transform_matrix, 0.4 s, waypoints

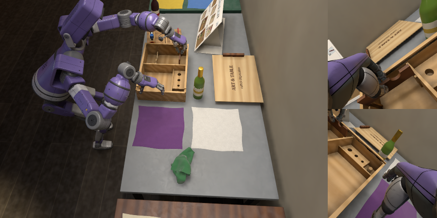R 515 -290 151, 0 0 -100, 100 0 0, 96, tips 15 -12 123, 21 106 124, 4 106 125, -13 107 122. L 722 30 121, 5 2 -100, -97 23 -4, 3, tips 15 -37 124, 23 -55 125, 6 -55 125, -10 -43 55. Base. Camera 541 -1133 1202, 2 56 -83, 99 -10 -4
right matrix: 0.000 1.000 0.002 0.515 1.000 0.000 -0.001 -0.290 -0.001 0.002 -1.000 0.151; gripper: 0.096; thumb: 0.015 -0.012 0.123; index: 0.021 0.106 0.124; middle: 0.004 0.106 0.125; ring: -0.013 0.107 0.122
left matrix: -0.227 -0.973 0.046 0.722 -0.973 0.228 0.020 0.030 -0.030 -0.040 -0.999 0.121; gripper: 0.003; thumb: 0.015 -0.037 0.124; index: 0.023 -0.055 0.125; middle: 0.006 -0.055 0.125; ring: -0.010 -0.043 0.055
base: 0.000 0.000 0.000

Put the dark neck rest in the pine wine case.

left matrix: -0.227 -0.973 0.046 0.722 -0.973 0.229 0.021 0.030 -0.031 -0.040 -0.999 0.114; gripper: 0.000; thumb: 0.017 -0.058 0.116; index: 0.022 -0.046 0.122; middle: 0.005 -0.046 0.121
